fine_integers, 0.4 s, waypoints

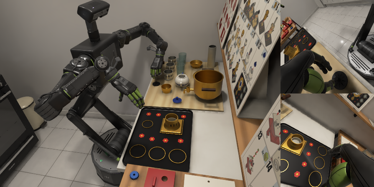R 387 -300 259, 0 0 -100, 100 0 0, 96, tips 15 -12 123, 21 106 124, 4 106 125, -13 107 122, -28 104 102. L 295 236 85, 0 0 -100, 10 99 0, 23, tips 15 -28 124, 23 -65 126, 6 -66 125, -10 -40 66, -22 -39 60. Base. Camera 806 -960 827, -40 72 -56, 91 41 -12
38677,-29953,25924,-22206,-22209,18,9600,1494,-1205,12306,2111,10566,12423,395,10634,12532,-1255,10670,12162,-2816,10437,10222,29453,23571,8489,-1580,-31341,11,2272,1475,-2788,12422,2332,-6546,12583,619,-6575,12541,-969,-4009,6579,-2160,-3906,5959,0,0,0

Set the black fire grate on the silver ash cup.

38691,-29967,25910,-22209,-22210,10,9600,1492,-1200,12307,2112,10562,12425,393,10631,12533,-1256,10666,12164,-2816,10434,10224,29447,23553,3710,-1430,-31245,-75,2278,1451,-2816,12450,2323,-6558,12599,618,-6594,12548,-973,-3988,6540,-2097,-3925,5896,-1,5,0
